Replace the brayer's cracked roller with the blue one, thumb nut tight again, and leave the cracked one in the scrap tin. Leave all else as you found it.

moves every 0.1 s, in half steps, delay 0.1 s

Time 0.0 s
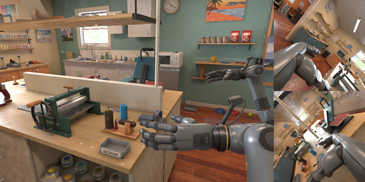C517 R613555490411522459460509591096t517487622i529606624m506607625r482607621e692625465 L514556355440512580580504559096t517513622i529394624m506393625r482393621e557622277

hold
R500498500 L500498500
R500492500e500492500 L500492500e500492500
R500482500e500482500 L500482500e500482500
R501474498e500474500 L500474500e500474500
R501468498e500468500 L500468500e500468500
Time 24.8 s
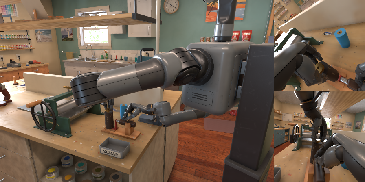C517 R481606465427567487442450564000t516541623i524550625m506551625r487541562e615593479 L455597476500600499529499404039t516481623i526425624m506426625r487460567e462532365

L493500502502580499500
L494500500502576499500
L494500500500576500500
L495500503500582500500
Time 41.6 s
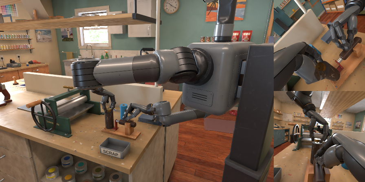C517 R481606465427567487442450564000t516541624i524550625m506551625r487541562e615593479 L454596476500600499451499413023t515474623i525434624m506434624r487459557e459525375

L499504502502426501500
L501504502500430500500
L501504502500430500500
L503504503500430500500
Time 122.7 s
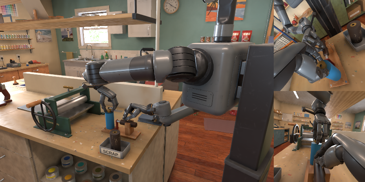C517 R481606465427567487442450564000t515542623i524549625m506552625r487541563e610587493 L455597477500600500402500518025t527473623i526428625m506436624r487459558e462531406

Lt497507500i501494500m500493500r500500502
Lt493510500m500489500r500501505
Lt491508500i500497500m500489500r500501506
Lt493503500i500501500m500494501r500501506
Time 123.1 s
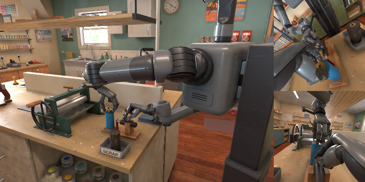C517 R481606465427567487442450564000t515542623i524549625m506552625r487541564e610587493 L455597476500600500402500518042t520482623i526423625m506424624r487460563e462531406

L496500501t496503500i500499500m500496501r500500504
L496490501t498508500i501493500m500493500
R498518499 L496476499t499513500i501487500m500488500
R498510499 L495454495501500502500t500517500i502483500m500484500
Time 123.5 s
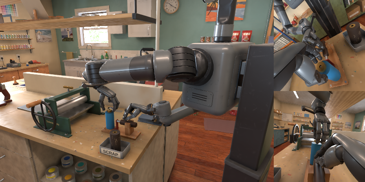C517 R481606465427567487442450564000t515542623i524549625m506552625r487541564e610587493 L455594476500600500402500518055t517488623i527417625m506417624r487460566e461530405

R500494500 L492440483504500507500t500518500i501484500m500483500e487458463
R505466497497502497500t502502499i500499499m500498498 L485438456512500518500i501489500e481452424
R508444494i500500499m500499499r500500501e496490514 L484448438515500523500e484456400
R508460494498502499500t502505499m500499499e484478535 L492470454510500515500
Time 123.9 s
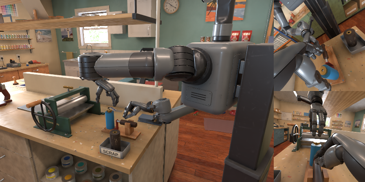C517 R482600465428568487442452566000t515540623i524549624m506551624r487541564e610586495 L452582468488599507402487518089t517506623i528401625m506401624r487460566e458520390

R503486497t503509497i500498498m500496498e473462555 L498492483
R498500506t503510497r500500499e465452561
R497502510t503509498i500498499e463448558 L498504508
Rt503510497i500498498m500496498e461444552
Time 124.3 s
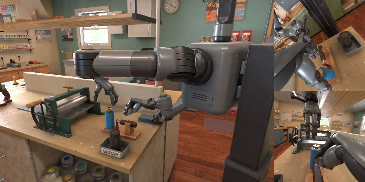C517 R482598465428568486442452566000t515541623i524548624m506550624r487541564e603576507 L451581467486599508403485518090t517506623i528400625m506400624r487460566e458520387

R501498498t502503500i500501500m500499500r500500497e458442547
Rt502501500i500502500m500500499r500500498e457440542
Rt502500500i500503501m500500499r500500501e455438535
R513488499499504498500t501498500i501508502m500503501e470450527 L494494486505500505500
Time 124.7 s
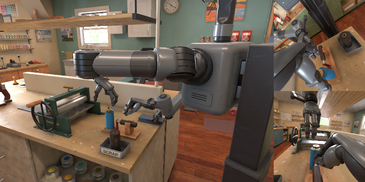C517 R482598464428568486442452566000t515540624i524549624m506551624r487541562e594563516 L451580466486599508403485518090t517506623i528400625m506400624r487460566e458519387

R539462488491512495500t501481503i502520504m500520504r500500503e496478514 L485482450511500520500
R564444472483518493500t501461502i504539503m500540503r500500503e514502502 L480470416519500530500
R578444459480522490500t501457499i504541500m500542499r500499503e519522491 L479464403522500533500
R577452461482522491500t501469497i503535497m500531497e515530483 L479468409521500531500
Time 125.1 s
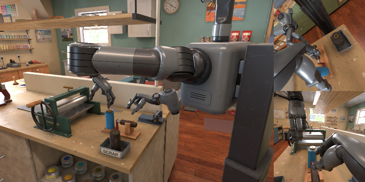C517 R494588460430570487448463577059t516508627i527582629m506586628r487541566e595562517 L447575452467592520408464515090t517506623i528400625m506400624r487460566e461511366

R566462472483520493500e510530480 L479474426517500528500
R550472483485516494500t501496499i501510497e505526481 L481482447513500522500
R534480489491512495500m500501499 L487488465508500515500
R521488491495508496500 L493492479506500508500
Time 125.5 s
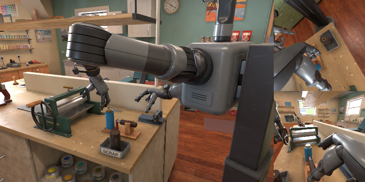C517 R506582455432572488457473586088t517494624i528596626m506600625r487540567e597567514 L443570439452583529416447510090t517506623i528400625m506400624r487460566e471503349

L499496489501500502500
R501498498
hold
L499502502500500500500
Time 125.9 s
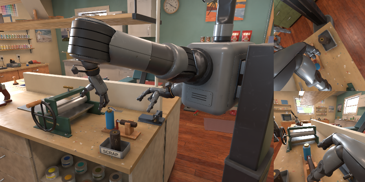C517 R507581455432573489458474587087t517494624i528596627m506600624r487540567e597568513 L442570438451582529416446510090t517506623i528400625m506400624r487460566e472502348

hold
L501500498
hold
hold
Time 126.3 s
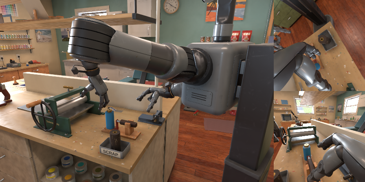C517 R507581455432573489458474587087t517494624i528596627m506600624r487540567e597568513 L442570438451582529416446510090t517506623i528400625m506400624r487460566e472502348

R500502500 L501498498
hold
hold
hold
hold
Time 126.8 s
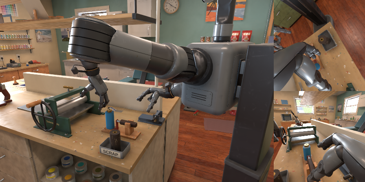C517 R507581455432573489458474587087t517494624i528596627m506600624r487540567e597568513 L443569437451582529416446510090t517506623i528400625m506400624r487460566e472502347

hold
hold
hold
hold
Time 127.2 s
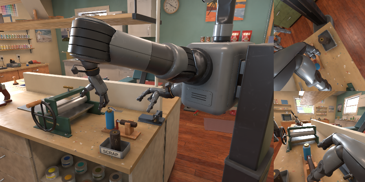C517 R507581455432573489458474587087t517494624i528596627m506600624r487540567e597568513 L442569438451582529416446510090t517506623i528400625m506400624r487460566e472502347

hold
hold
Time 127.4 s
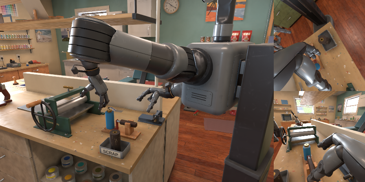C517 R507581455432573489458474587087t517494624i528596627m506600624r487540567e597568513 L443569437451582529416446510090t517506623i528400625m506400624r487460566e472502347

hold
hold
hold
hold
hold
hold
hold
hold
hold
hold
hold
hold
hold
hold
hold
hold
hold
hold
hold
hold
hold
hold
hold
hold
hold
hold
hold
hold
hold
hold
Ri500504498
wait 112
done
